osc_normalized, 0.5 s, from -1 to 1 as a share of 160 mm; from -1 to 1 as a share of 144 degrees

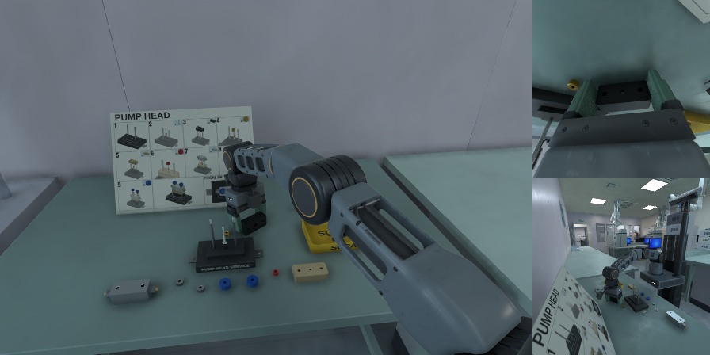R 605 279 20, -9 -7 -99, 63 -77 0, 76. Base. Camera -86 253 544, 87 -3 -49, -5 -100 -2

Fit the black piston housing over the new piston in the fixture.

[-0.133, -0.232, 0.340, 0.020, -0.025, 0.018, -0.41, 0.000, 0.000, 0.000]
